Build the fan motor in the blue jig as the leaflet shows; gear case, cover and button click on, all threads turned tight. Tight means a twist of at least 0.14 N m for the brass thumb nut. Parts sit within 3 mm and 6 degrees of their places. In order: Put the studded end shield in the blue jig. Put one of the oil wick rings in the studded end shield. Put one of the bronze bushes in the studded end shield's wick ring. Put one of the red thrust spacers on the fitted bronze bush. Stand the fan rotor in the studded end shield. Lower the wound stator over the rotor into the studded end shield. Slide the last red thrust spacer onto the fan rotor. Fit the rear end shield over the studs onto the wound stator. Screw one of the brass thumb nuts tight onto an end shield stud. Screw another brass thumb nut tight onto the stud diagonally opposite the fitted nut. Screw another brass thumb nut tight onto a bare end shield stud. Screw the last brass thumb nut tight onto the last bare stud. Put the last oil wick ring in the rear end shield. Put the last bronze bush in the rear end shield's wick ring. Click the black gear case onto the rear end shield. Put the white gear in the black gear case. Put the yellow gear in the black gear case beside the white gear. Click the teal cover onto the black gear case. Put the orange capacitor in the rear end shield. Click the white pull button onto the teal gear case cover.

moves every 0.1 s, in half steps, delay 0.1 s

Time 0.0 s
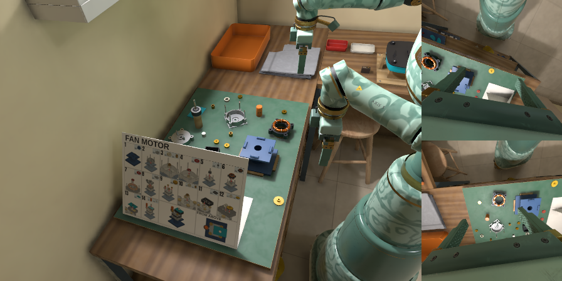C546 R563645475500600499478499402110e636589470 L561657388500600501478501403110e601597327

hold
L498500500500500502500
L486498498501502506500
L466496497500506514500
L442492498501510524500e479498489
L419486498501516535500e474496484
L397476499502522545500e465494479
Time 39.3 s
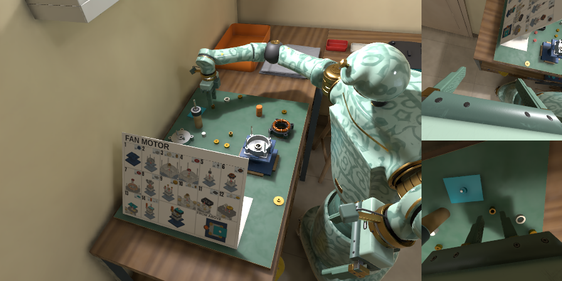C546 R479713518501600499535501594035e550665532 L545652316453586519537500593110e615652273

hold
hold
R500500500
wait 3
R500514502
R499530504
R499538504
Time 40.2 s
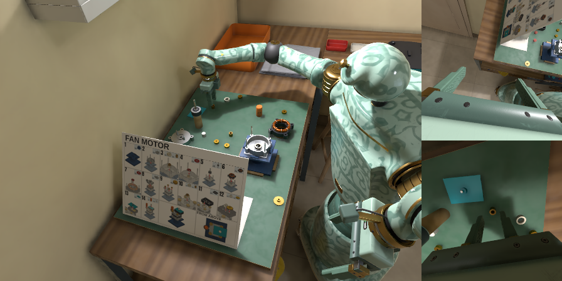C546 R479714518500600499535501594035e550665532 L546652316453586519537500593110e615652273

R499530504
R502516502
R502506500
hold
hold
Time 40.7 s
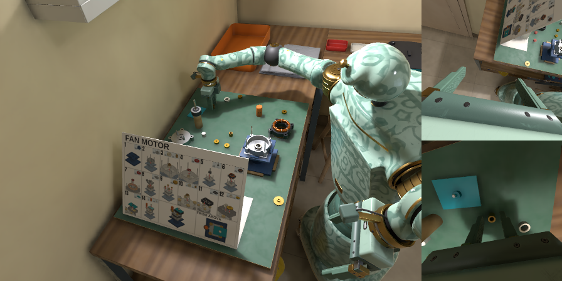C546 R479721518500600499535501594035e550668532 L546652316453586519537500593110e615652273

R500498500500500500494
hold
R502498500500500500494
hold
R502498500500500500494
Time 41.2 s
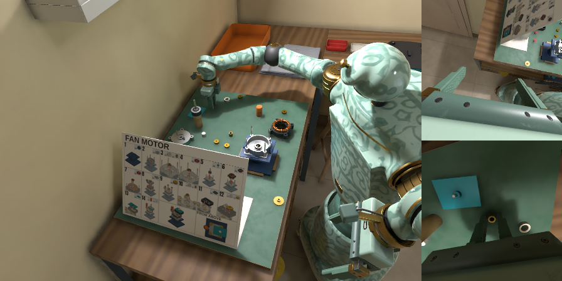C546 R479721518501600499535501594023e550668532 L545652316453586519537500593110e615652273

hold
R500500500500500500494
hold
R500496498
R503484494
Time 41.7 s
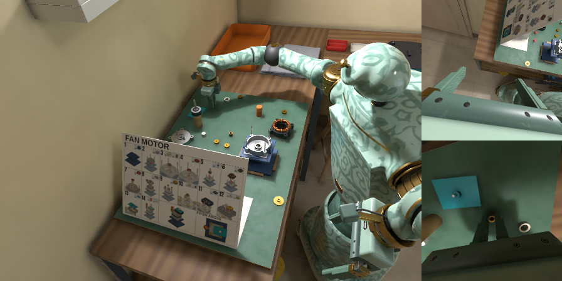C546 R479721518501600499535501594015e550668532 L546652316453586519537500593110e615652273

R508468487500498502495
R522454463500494502504
R533448438500488500500
R542444421500476498500
R545444414500468498500
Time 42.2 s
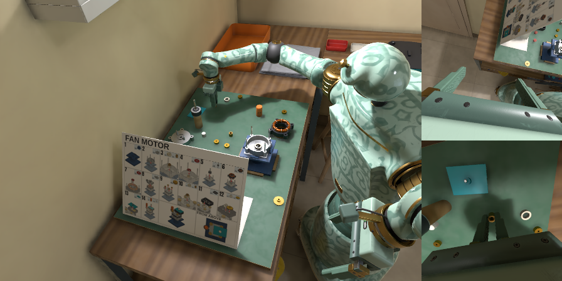C546 R483712511500600499531501595015e552665533 L546652316453586519537500593110e615652273

R548444408500462500500
R550446406498460500500
R550448406498460498500
R550448406498462498500
R550450406498462498500
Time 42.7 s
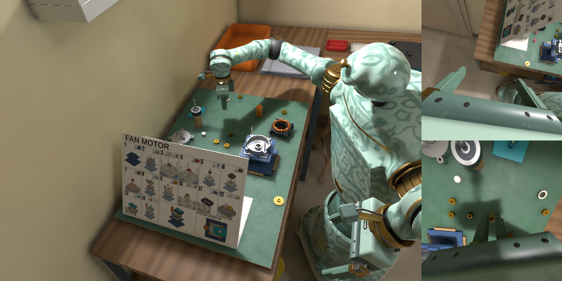C546 R495699488500600500499500600015e550660532 L546652316453586519537500593110e615652273

R550450404498460498500
R550452404500460498500
R551454402500460500500
R551458402498460500500
R553460403498460500500
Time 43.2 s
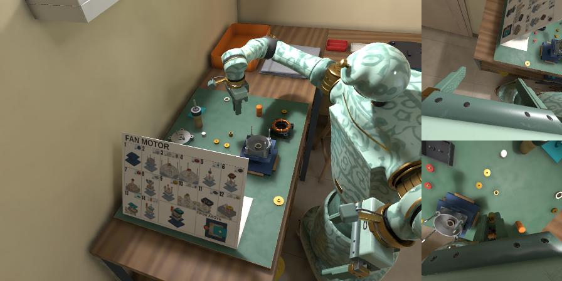C546 R508686464500600501465499594015e542654524 L545652316453586519537500593110e615652273

R551466402498464498500
R551476402498466498500
R545494412500474500500
R536514431500486500500
R522540459498494500500
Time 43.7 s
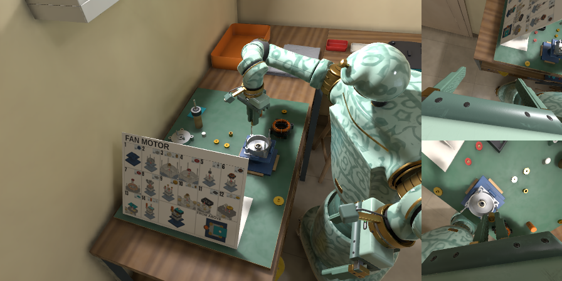C546 R521680438500600501438499578015e528649505 L546652316453586519537500593110e615652273

R508560485 L500498502
R502568498
R502564500
R502546500
R500524500
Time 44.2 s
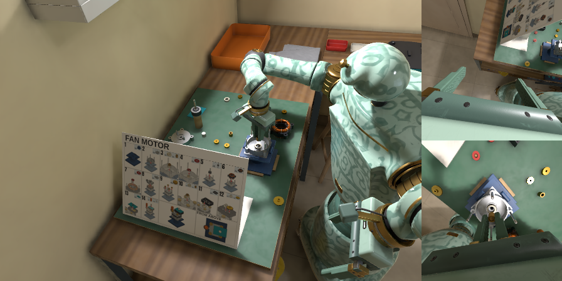C546 R523694435500600500437500577015e527658505 L545652316453586519537500593110e615652273

R500510500
hold
hold
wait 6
R502508500
R502516500
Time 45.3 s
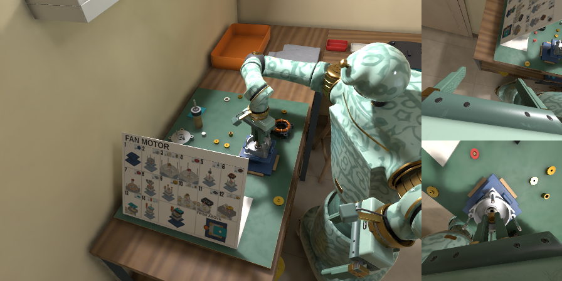C546 R523697434500600500437500577015e527660505 L545652316453586519537500593110e615652273

R502518500
R502512500
R502506500
R500502500
hold
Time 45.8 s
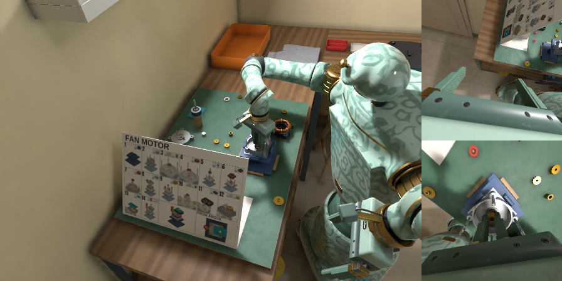C546 R523701434500600500437500577015e527663505 L545652316453586519537500593110e615652273

hold
hold
R502506500
R502512500
hold
hold
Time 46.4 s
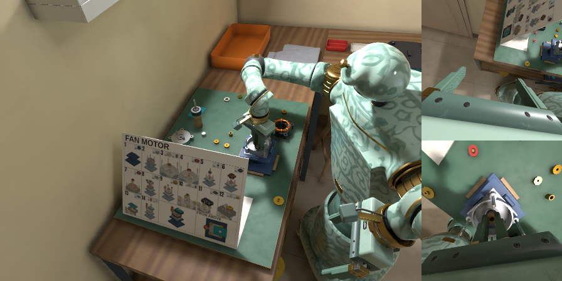C546 R523702434500600500437500577015e527663505 L545652316453586519537500593110e615652273

hold
R502502500500500498510
hold
hold
R500502502
R500494502
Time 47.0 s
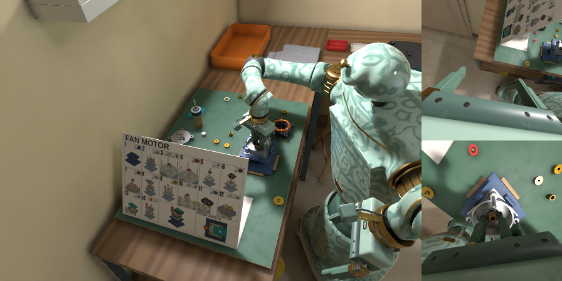C546 R523702434501600500437501577025e527663505 L545652316453586519537500593110e615652273

R500478500
R500458500
R502440500e497468492
R502432500
R502432500
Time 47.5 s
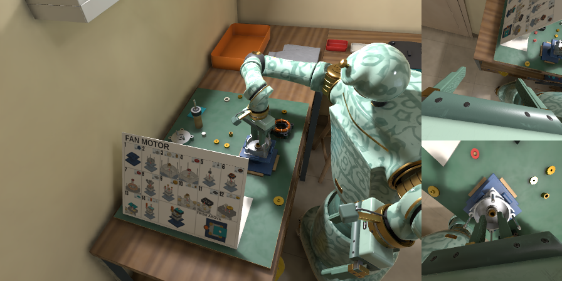C546 R523693434501600500437501577025e527657504 L545652316453586519537500593110e614652273

R502448500
R502474500
hold
hold
hold
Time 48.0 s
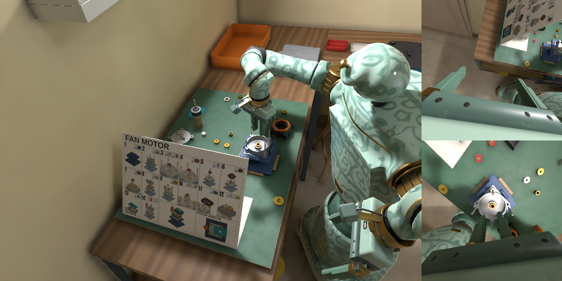C546 R523685434501600500437501577025e527652503 L545652316453586519537500593110e614652273

hold
R500484500500500502513
R498466498
R493444493500500500500
R486436486
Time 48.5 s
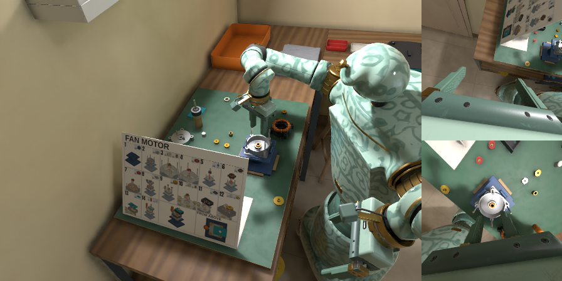C546 R523678434501600500437500577038e527648502 L545652316453586519537500593110e614652273

R472462474
R457500461
R448540454
R446568452
R450586452
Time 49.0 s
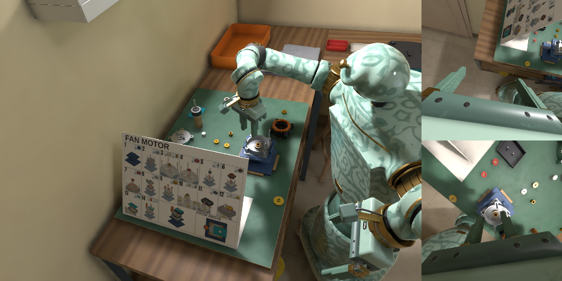C546 R513678425501600500437501577038e525645494 L545652316453586519537500593110e614652273

R454592455e479562461
R456596457e482566459
R459596460
R465592463
R470582467
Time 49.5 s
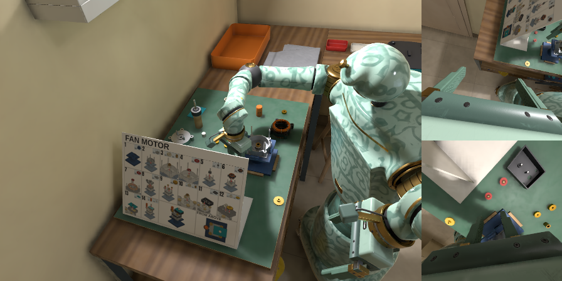C546 R501702414501600500437501577038e520659484 L545652316453586519537500593110e614652273

R481564475
R492544487
R499522496
R502506500500500502500
R502500500
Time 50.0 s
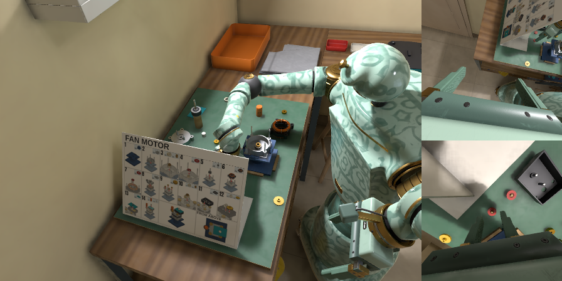C546 R498714409501600500437501577038e519667478 L545652316453586519537500593110e614652273

hold
hold
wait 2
R500514500
R498530500
R498536500
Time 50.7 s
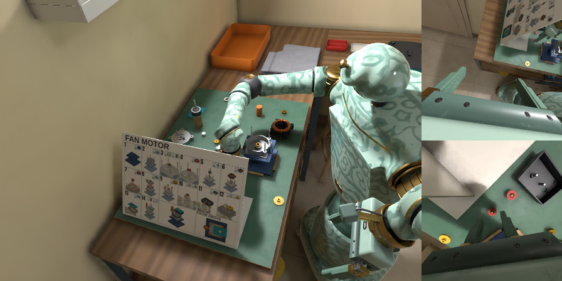C546 R498716409500600500437500577038e519669478 L545652316453586519537500593110e615652273

R500530500
R500518500
R500506500
hold
hold
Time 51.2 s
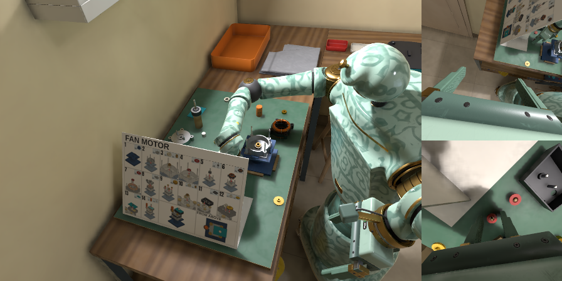C546 R497722409500600500437500577038e520672478 L545652316453586519537500593110e615652273

R502498500500500500496
hold
hold
R502500500500500500496
hold
R500500502500500500496
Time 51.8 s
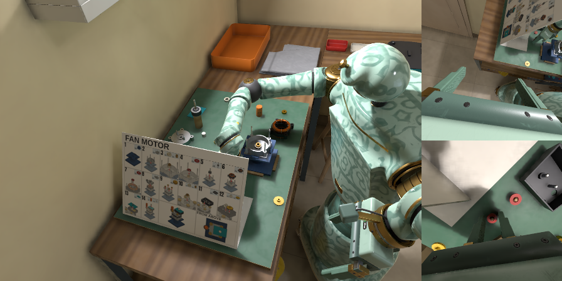C546 R498722409500600500437500577030e520672478 L545652316453586519537500593110e615652273

R500498502
R500498500500500500496
hold
R502500500500500500496
hold
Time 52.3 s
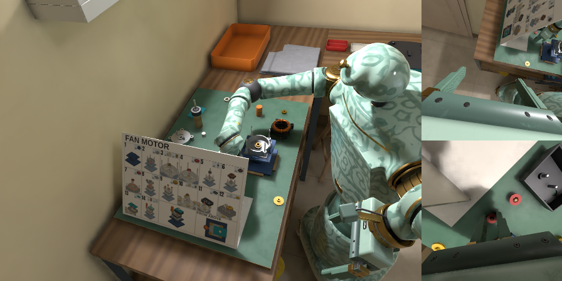C546 R497722409501600500437500577021e520672478 L545652316453586519537500593110e615652273

R502500500500500500496
R500496500
R500482500
R502464502
R509448509
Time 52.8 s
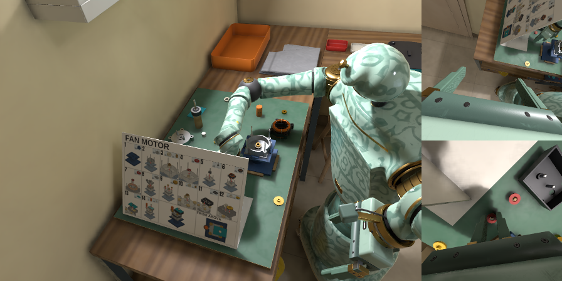C546 R497718409501600500437500577020e519670478 L545652316453586519537500593110e614652273

R516438518
R526420528
R535406535e507452535
R541400538
R543400541
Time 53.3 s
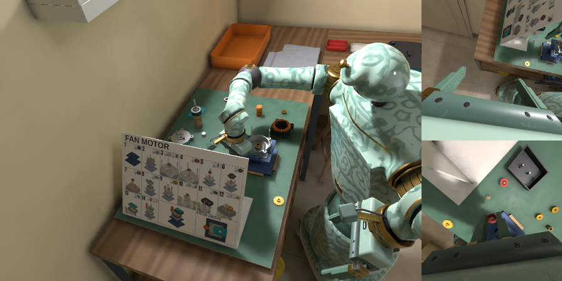C546 R504697417500600500436500577020e521658486 L545652316453586519537500593110e615652273

R544404543
R548404545
R554412548
R556426549
R550464546
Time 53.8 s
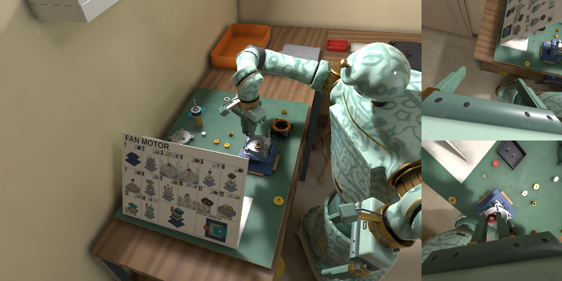C546 R515676427500600500437500577020e525646494 L545652316453586519537500593110e615652273

R541506538
R527552526
R516578514e495562518
R507582505500500500500
R502572502
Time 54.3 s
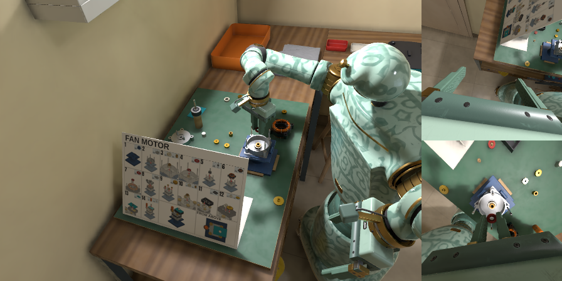C546 R523685434501600500436500577020e527651503 L545652316453586519537500593110e615652273

R500552500
R502532500
R502514500
hold
hold
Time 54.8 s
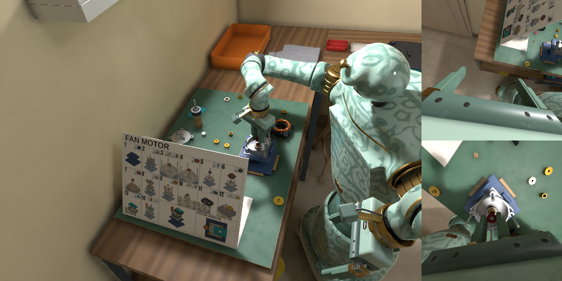C546 R523695434500600500436500577020e527659504 L545652316453586519537500593110e615652273

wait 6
R500516500
R500532500
R502532502
R502522502
R502510500
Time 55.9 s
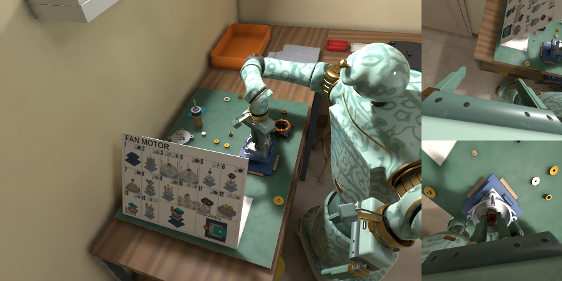C546 R523700435500600500436500577020e527662505 L545652316453586519537500593110e615652273

hold
hold
R500500500
hold
hold
R500500500500500500511
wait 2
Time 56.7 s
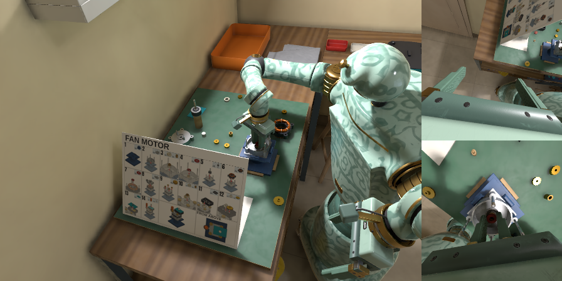C546 R523701434500600500436500577032e527663505 L545652316453586519537500593110e615652273

hold
R502492500
R502478500
R500460500
R500442500
R502434500
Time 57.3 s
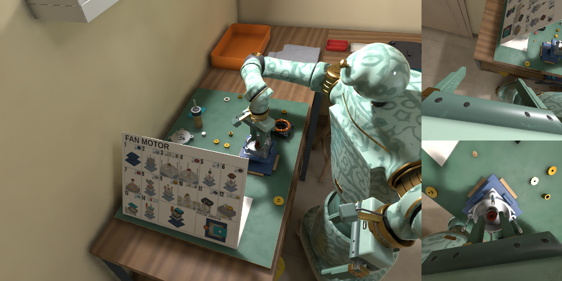C546 R523697434500600500437500577031e527660505 L545652316453586519537500593110e615652273

R502434500
R502448500
hold
hold
hold
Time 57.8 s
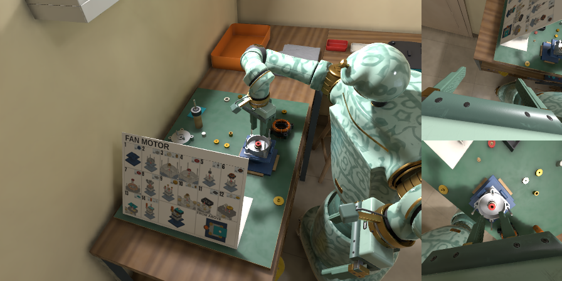C546 R523684434500600500436500577031e527651503 L545652316453586519537500593110e615652273

hold
R483492518500504500533
R462484537500508500500
R437484558500524500500
R421486571500538500500
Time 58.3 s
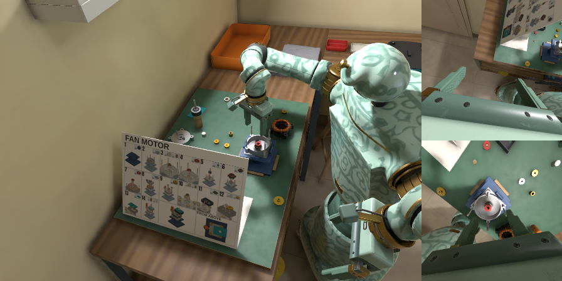C546 R518682439501600500440500580064e530650508 L545652316453586519537500593110e615652273

R414490580500548500500
R411490584500552500500
R409492586502556502500
R409494584502556502500
R409496584502554502500
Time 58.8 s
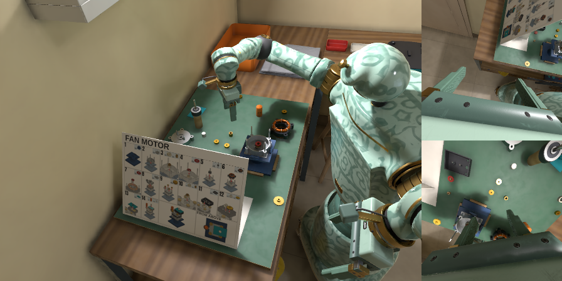C546 R497680458501600499476501597064e535648515 L545652316453586519537500593110e615652273

R407498585502554502500
R409500584502554502500
R409502582502552502500
R419504573502540502500
R433508561502526502500
